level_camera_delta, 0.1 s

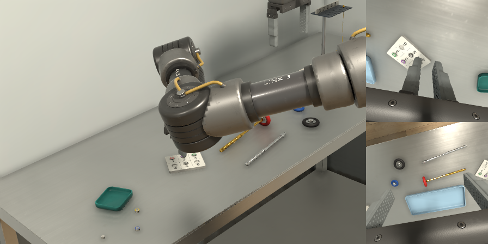R 229 516 1460, 0 100 0, -73 0 -69, 110. L -43 731 1297, -9 95 31, -74 14 -66, 19. Camera 829, -3 45 89, 100 7 0

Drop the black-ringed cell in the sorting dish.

R500500500500500500500 L496526546487499500500
